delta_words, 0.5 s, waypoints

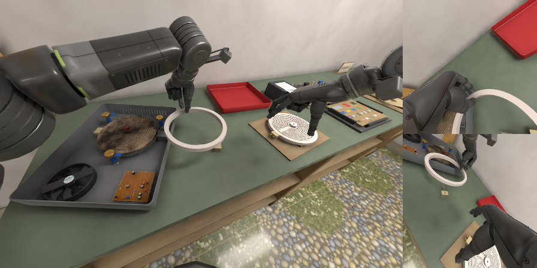R 283 247 312, 0 100 0, -75 0 66, 96, tips 15 -12 123, 24 106 124, 7 106 125, -10 41 66, -22 39 60. L -39 271 401, 5 99 -9, 40 -11 -91, 7, tips 15 -36 124, 23 -58 125, 6 -57 125, -10 -43 56, -22 -42 51. Base. Head -12 28. Camera 385, 4 71 71, 100 -6 0

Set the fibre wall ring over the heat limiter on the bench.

R right 0 tipaway 0t500500500i499500500m500500500r500500499l500500500 L right 45 down 71 near 5 tipaway 1 tipleft 1 close 7t502480493i498510496m500509496r500501500l501501501 B500500500
